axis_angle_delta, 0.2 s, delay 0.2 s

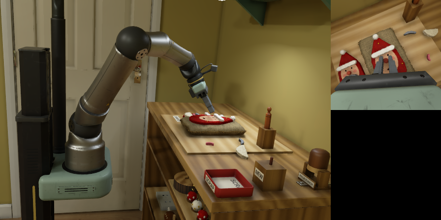R 534 42 100, 51 -19 -84, -35 -94 0, 14. Camera 75 -1113 404, 22 94 -25, 98 -21 7

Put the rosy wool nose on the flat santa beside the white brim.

position: 0.3 -0.1 -2.1; rotation: 0.01 0.15 0.99 0.4; gripper: 1.1
